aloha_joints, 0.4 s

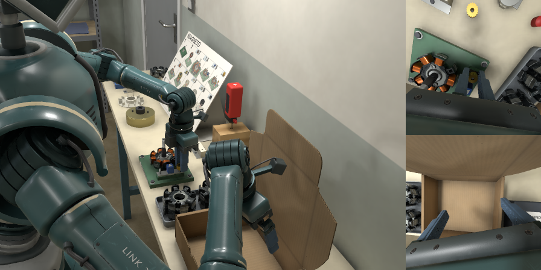R joints 46 50 -53 129 -127 93 49, 417 -178 149, 36 10 -93, 26 -97 0, 110. L joints 54 54 -73 113 -115 86 69, 392 231 46, 1 0 -100, 21 -98 0, 19. Torso joints 472. Base. Camera 95 -741 720, 30 82 -49, 94 -33 3
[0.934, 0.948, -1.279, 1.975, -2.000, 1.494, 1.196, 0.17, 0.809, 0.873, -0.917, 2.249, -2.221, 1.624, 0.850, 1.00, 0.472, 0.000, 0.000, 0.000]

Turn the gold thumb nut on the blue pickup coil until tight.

[1.026, 0.950, -1.395, 1.980, -1.972, 1.451, 0.296, 0.13, 0.808, 0.873, -0.918, 2.250, -2.222, 1.623, 0.851, 1.00, 0.473, 0.000, 0.000, 0.000]
